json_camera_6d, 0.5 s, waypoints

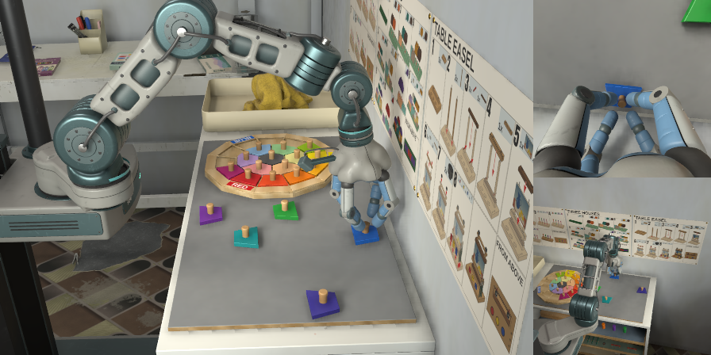R 187 73 1157, 17 87 45, 60 -46 65, 27, tips 0 -23 157, 22 0 157, 0 23 157, -23 0 157. Base. Camera 655, -3 -89 -46
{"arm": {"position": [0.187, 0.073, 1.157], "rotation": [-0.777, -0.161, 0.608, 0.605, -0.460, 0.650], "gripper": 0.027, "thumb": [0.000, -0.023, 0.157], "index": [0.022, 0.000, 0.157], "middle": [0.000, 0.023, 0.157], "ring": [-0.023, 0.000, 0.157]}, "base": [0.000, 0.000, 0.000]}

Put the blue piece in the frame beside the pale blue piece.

{"arm": {"position": [0.187, 0.086, 1.164], "rotation": [-0.774, -0.159, 0.613, 0.607, -0.460, 0.647], "gripper": 0.010, "thumb": [0.000, -0.015, 0.158], "index": [0.017, 0.000, 0.157], "middle": [0.000, 0.013, 0.157], "ring": [-0.015, 0.000, 0.158]}, "base": [0.000, 0.000, 0.000]}
